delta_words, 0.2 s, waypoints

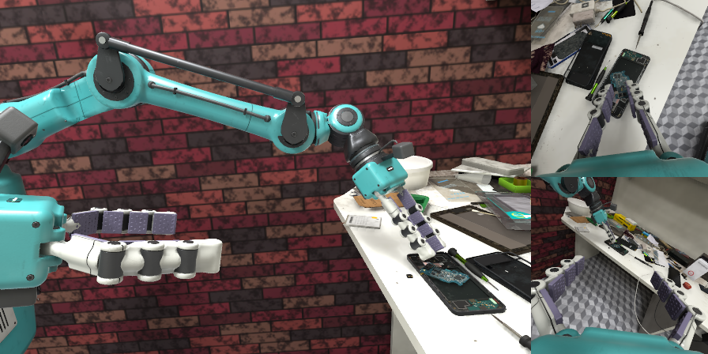R -77 134 278, 84 29 46, 51 -14 -85, 116. L 253 280 499, 43 73 -53, -78 0 -63, 25. Camera 332, -2 28 96, 100 7 0

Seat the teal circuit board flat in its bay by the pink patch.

R right 0 tipaway 0 L down 8
